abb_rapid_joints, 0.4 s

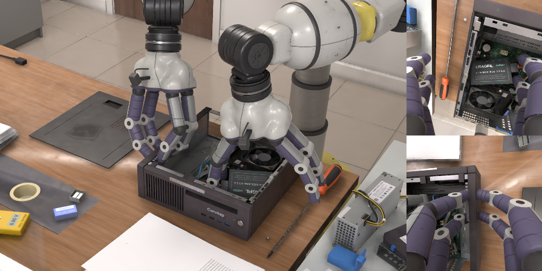R joints 78 -13 -59 28 55 -73 122, 1000 117 80, 30 22 -93, 11 -97 -20, 9, tips 28 -20 234, 29 15 232, -29 19 232, -29 -7 232. L joints 83 15 -77 37 -109 100 -50, 934 369 66, -11 16 -98, 32 -93 -19, 202, tips 30 115 235, 29 -115 234, -29 -116 235, -29 115 235. Torso joints 590. Camera 1924 924 930, -67 -50 -55, -61 79 2
T_ROB_R: MoveAbsJ [78.4,-12.8,-59.4,28.2,55.4,-73.0,122.0], vmax, fine, tool0;
T_ROB_R: g_MoveTo 9.5;
T_ROB_R: Set_thumb [28.3,-19.6,234.4];
T_ROB_R: Set_index [29.5,15.5,231.8];
T_ROB_R: Set_middle [-29.5,19.5,232.3];
T_ROB_R: Set_ring [-29.5,-7.3,232.2];
T_ROB_L: MoveAbsJ [82.6,14.8,-77.4,36.5,-109.2,99.8,-50.4], vmax, fine, tool0;
T_ROB_L: g_MoveTo 201.7;
T_ROB_L: Set_thumb [29.8,115.3,234.8];
T_ROB_L: Set_index [29.5,-115.2,234.5];
T_ROB_L: Set_middle [-29.5,-115.6,234.9];
T_ROB_L: Set_ring [-29.5,115.2,234.9];
Set_torso [589.8];

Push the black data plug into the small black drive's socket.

T_ROB_R: MoveAbsJ [77.8,-11.9,-59.2,29.8,55.4,-72.7,122.9], vmax, fine, tool0;
T_ROB_R: g_MoveTo 0.0;
T_ROB_R: Set_thumb [28.7,11.4,218.6];
T_ROB_R: Set_index [30.5,-23.1,210.2];
T_ROB_R: Set_middle [-28.5,-18.2,212.5];
T_ROB_R: Set_ring [-28.5,24.0,215.1];
T_ROB_L: MoveAbsJ [82.6,14.8,-77.5,36.8,-109.1,100.0,-50.7], vmax, fine, tool0;
T_ROB_L: g_MoveTo 201.2;
T_ROB_L: Set_thumb [29.9,114.6,234.2];
T_ROB_L: Set_index [29.5,-115.1,234.5];
T_ROB_L: Set_middle [-29.5,-115.7,235.2];
T_ROB_L: Set_ring [-29.5,113.2,234.9];
